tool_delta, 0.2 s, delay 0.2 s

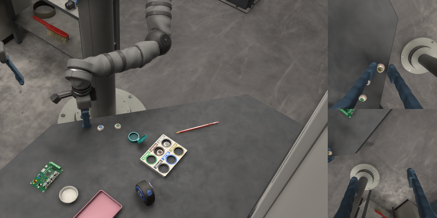R -463 1052 879, 0 100 0, -96 0 -29, 124. L -194 1232 876, 1 100 -4, -25 4 97, 28. Camera 2048, 6 79 61, 100 -7 0

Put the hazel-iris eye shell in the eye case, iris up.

R500500500 L500513506539500500499
